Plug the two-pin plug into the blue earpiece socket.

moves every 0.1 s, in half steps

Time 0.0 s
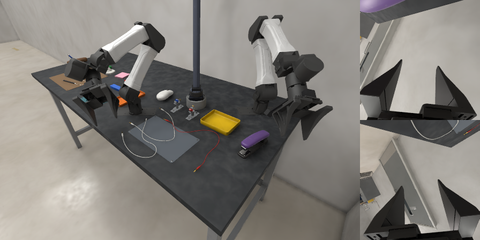C536 R425598387532540414594477524075 L583600361487547413597524498075

R500500500500500500496
R502500499507498499500
R506502498519498497491
R510502499534496497500
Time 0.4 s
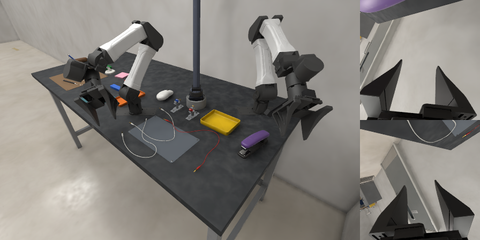C536 R426599387533546418594473523062 L583600361487547413597524498075

R517502501547492499489
R521504506557492498500
R527510516561492497490
R529514528564494497500
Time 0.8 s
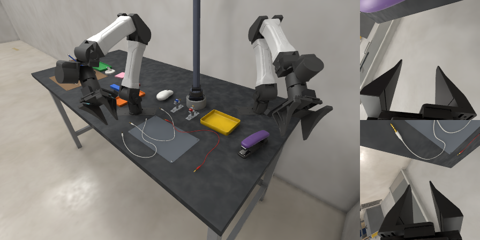C536 R431601389538572442592464516041 L583600361487547413597524498075

R532516533565496499490
R531516539565498502500
R531516542565500504490
R531518547566502509500
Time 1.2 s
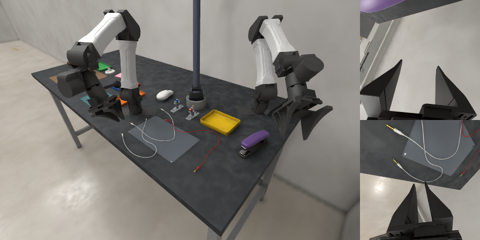C536 R438605397538590480592461500021 L583600361487547413597524498075

R532518549564500513496
R532518555564498519500
R533522559562496523500
R531526563559492528500
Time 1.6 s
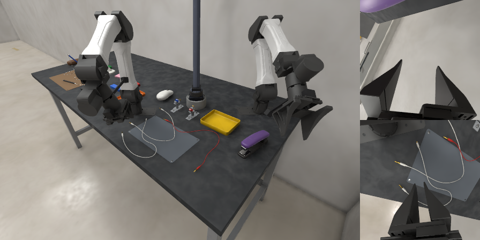C536 R444610407527594519596475488017 L583600361487547413597524498075

R531530566557488532500
R529538570553480533500
R528544571542474533500
R520540562531472526500
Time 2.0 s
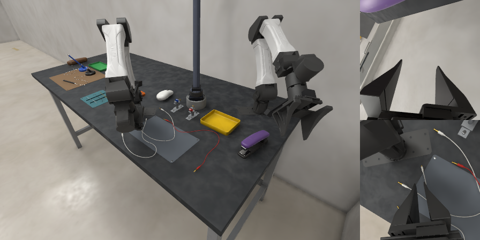C536 R451617419503587549600498498017 L583600361487547413597524498075

R511532546520476520500
R504520529512484514500
R500512516
hold
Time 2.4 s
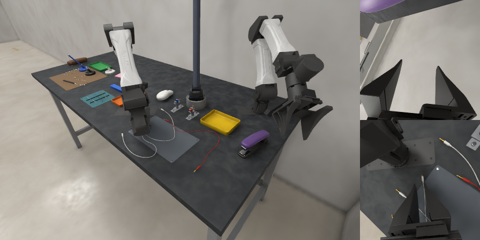C536 R452620424493584554600503507017 L583600361487547413597524498075

R495506504
hold
R502512509500504497500
R510522518499510487500
R511528522501510486500
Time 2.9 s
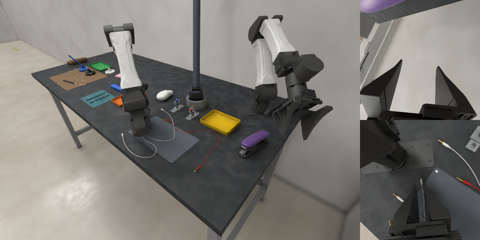C536 R453622426499583555600499504017 L583600361487547413597524498075

R506526513502506490500
R502522506502502496500
R501520504
R500518506
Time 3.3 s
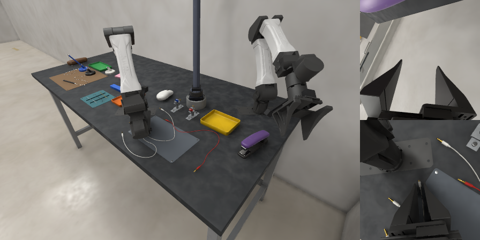C536 R454625427501583555600497502017 L583600361487547413597524498075

R500518503503502497483
R501518504
hold
R494520500
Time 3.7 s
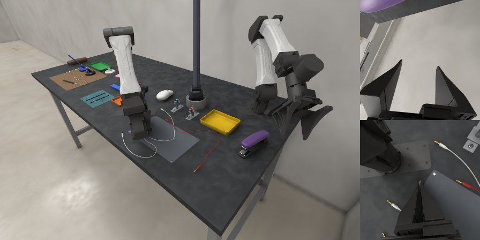C536 R454625428503582558600496500004 L583600361487547413597524498075

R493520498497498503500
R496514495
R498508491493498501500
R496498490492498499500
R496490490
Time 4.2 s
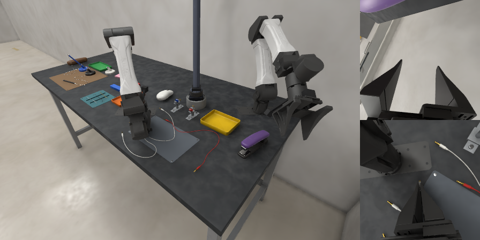C536 R454625428503582558600496500004 L583600361487547413597524498075

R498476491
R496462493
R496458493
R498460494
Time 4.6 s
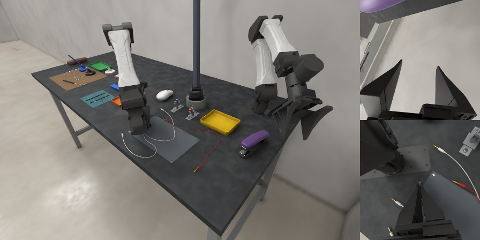C536 R454619428503583556600495501004 L583600361487547413597524498075

R496470495
hold
hold
hold
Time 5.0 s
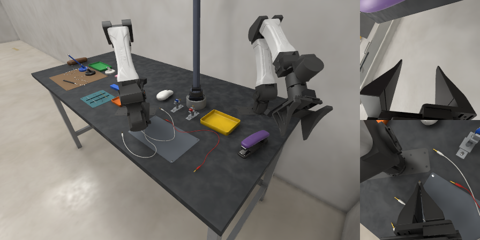C536 R454616428503583556600495501004 L583600361487547413597524498075

R510490499500488497500 L484496509501506502496
R525486502501476492500 L465492520504514505487
R542478503498462483500 L442494534508522506500
R552474502496452477500 L426494543511528506490
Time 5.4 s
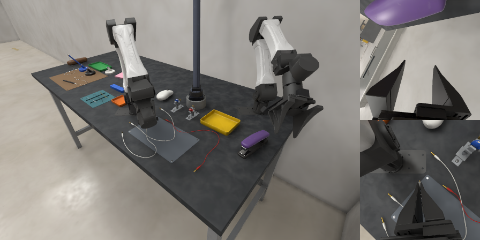C536 R460614428499583555598488519004 L576601366477550417596527490053

R558470505492444470500 L416492550514534507500
R556472509491442465500 L414490551515536508491
R555476511489444460500 L414496554517538507500
R555478511489444454500 L414502559519538507490
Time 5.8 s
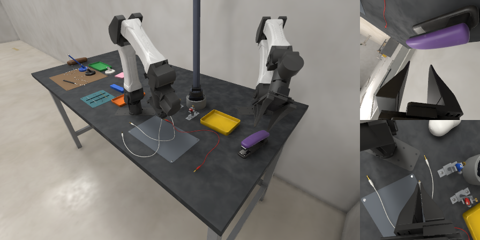C536 R470610430499587549578470555004 L560601376456558431590532470034

R550480512490446453500 L417502560521538506500
R546482516492448451500 L419498560520540504490
R540484518493448450500 L419494563517540504500
R537486521492450448500 L419494565517540504490
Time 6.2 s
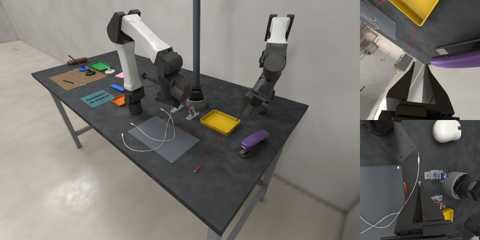C536 R477607433508588547543454578004 L544602387440563451579539452014

R534488521494450447500 L419494568517542504500
R530490522495452446500 L423494567515540502494
R524494524496454447500 L422492566513540502500
R522494528495454446500 L419490565513542502495
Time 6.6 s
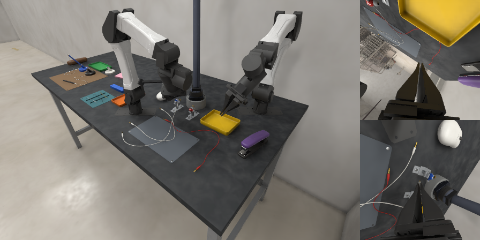C536 R483605437524584549500450587004 L529601400428565475563545436000

R521494527495456446500 L420490567513540502500
R518494527494456444500 L422492568511538501500
R515496527494460441500 L420494570510538502500
R514498525494462441500 L420496570510536502500
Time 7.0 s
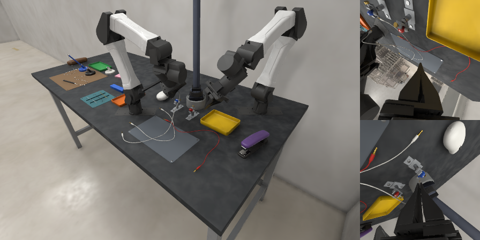C536 R486604441539575554459462583004 L515601413426567499546549426000

R511500528493464440500 L420498570507534502500
R508500527493466440500 L423500570506534500500
R505502527491472441500 L427502566506530500500
R505504524492476446500 L431504560504526502500
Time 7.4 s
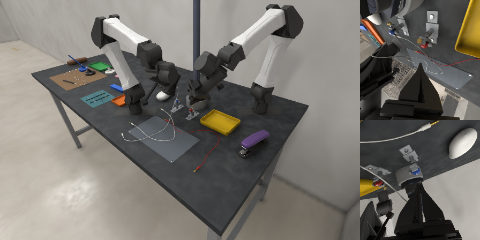C536 R488605447553560560433488573004 L501603426428568517530552420000

R503504521495482454500 L444504549503520503500
R502504514496488469500 L460502533503512503500
R501502510497492481500 L473498518503506503500
hold
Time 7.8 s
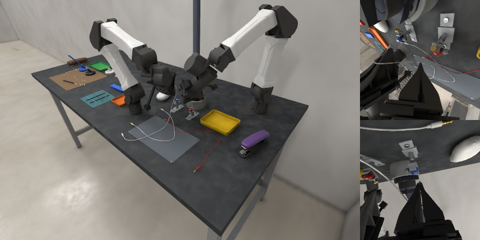C536 R488605449558552563426502568004 L496605431430568522525552419000

hold
hold
hold
R504498499494500500500 L501484502502498506500
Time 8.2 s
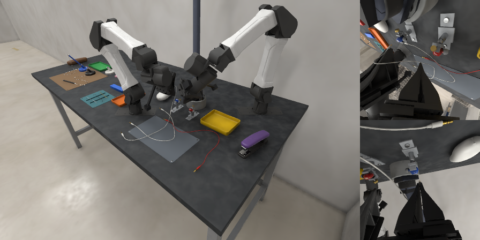C536 R488605449558552563426502567004 L496605431430568522525552419000

R507496496488500505500 L514478498505496509500
R512500495484502512500 L520476501506496510500
R516502494480502517500 L521482500507496508500
R519500491481502514500 L511492501
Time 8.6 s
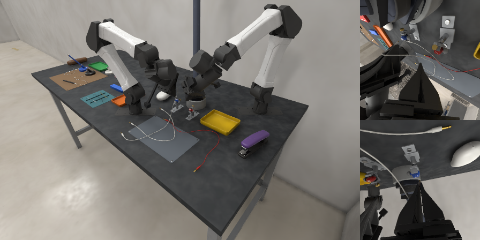C536 R489607449552564557426500567004 L499601431426564522525556421000

R518500493484502512500 L506500500503498500500
R512504495489502509500
R506506498 L503502500
hold
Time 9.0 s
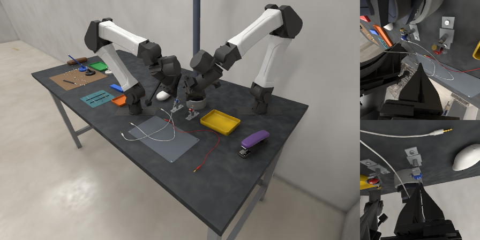C536 R490608449549569553427500568004 L499601431427564522525556421000

R505500496497500500500
hold
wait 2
R506498500492490494500
R507500502488480489500
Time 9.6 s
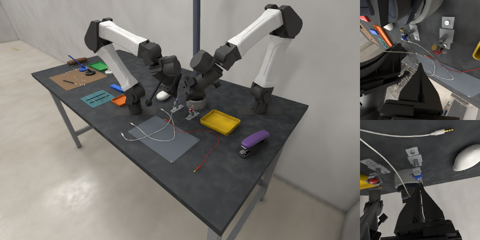C536 R490608449548570553425501566004 L499601431427564522525556421000

R507502502491482492500
R503508500497492500500
R497510500500498506500
R492512499500500506500
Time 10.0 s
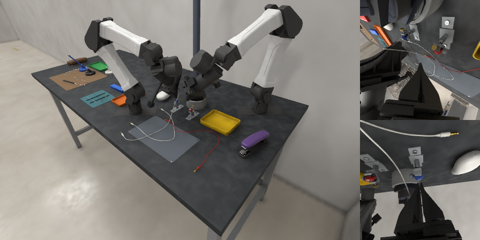C536 R490609449546570555421505561004 L499601431427564522525556421000

hold
R492512499500500506500
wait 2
R492512497500502506500
R492512494
hold
R492512494498502507500
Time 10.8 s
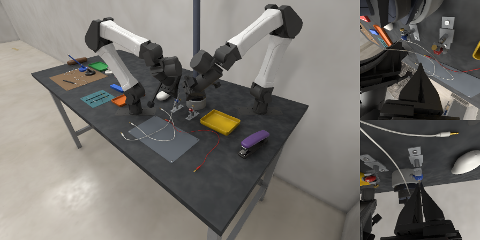C536 R490609449547569555421504562004 L499601431427564522525556421000

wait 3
R493512492498504507500
hold
hold
R492512491
hold
R492512491497504505500
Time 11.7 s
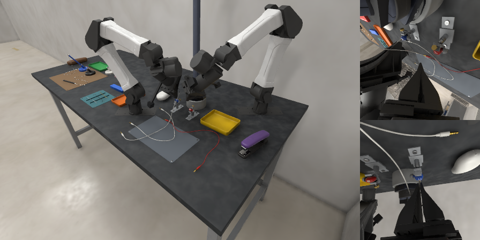C536 R490609449547569555422503562004 L499601431427564522525556421000

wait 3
R490514495498502507500
R487516498499502508500
R483520499499502511500
R477526498499502514500
hold
hold
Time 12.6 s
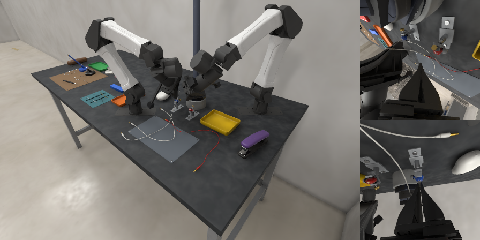C536 R490610449546570555422503562004 L499601431427564522525556421000

hold
R472530498499502517500
R465538499497502521500
R452552500498504528500
R438564499498504537500
R425574499496504544500
R416578499495506546500
R414580496494506548500
R421574497494504545500
R449548494495504528500
R471526494498504515500
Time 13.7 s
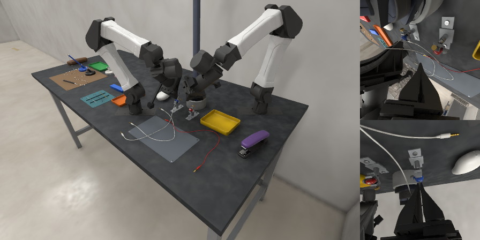C536 R490610449547569555422503562004 L499601431427564522525556421000

R476522497498502513500
hold
R473526497
hold
R476524497498502515500
R487512498498500507500
R499500498500500500500
R500498500500500500500
hold
R497502500
R496506498500500503500
R494506500
hold
hold
R494506500500500503518
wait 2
